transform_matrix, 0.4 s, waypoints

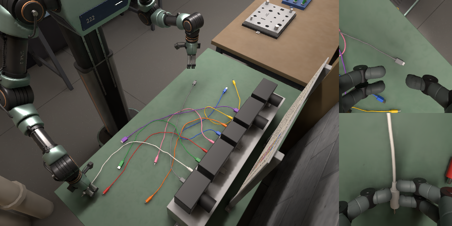R 344 -475 -2, 6 -2 -100, 98 21 5, 5, tips 0 -13 128, 12 8 130, -12 10 130. L 332 280 172, 0 0 -100, -64 77 0, 26, tips 0 22 130, 12 -21 130, -12 -21 130. Base. Camera 797 -448 954, -37 44 -82, 78 63 -2
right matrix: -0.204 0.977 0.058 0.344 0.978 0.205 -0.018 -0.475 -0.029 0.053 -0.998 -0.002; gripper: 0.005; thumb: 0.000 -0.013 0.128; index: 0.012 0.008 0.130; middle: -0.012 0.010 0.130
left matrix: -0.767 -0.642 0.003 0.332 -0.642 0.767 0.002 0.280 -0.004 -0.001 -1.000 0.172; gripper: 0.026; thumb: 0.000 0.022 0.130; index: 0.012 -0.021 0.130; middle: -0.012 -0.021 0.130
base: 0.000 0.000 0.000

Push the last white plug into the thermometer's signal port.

right matrix: -0.359 0.932 0.050 0.359 0.933 0.359 -0.009 -0.460 -0.027 0.044 -0.999 0.047; gripper: 0.000; thumb: 0.000 0.000 0.121; index: 0.012 -0.002 0.124; middle: -0.012 -0.003 0.123
left matrix: -0.766 -0.642 0.003 0.332 -0.642 0.766 0.002 0.280 -0.004 0.000 -1.000 0.172; thumb: 0.000 0.021 0.130; middle: -0.012 -0.022 0.130
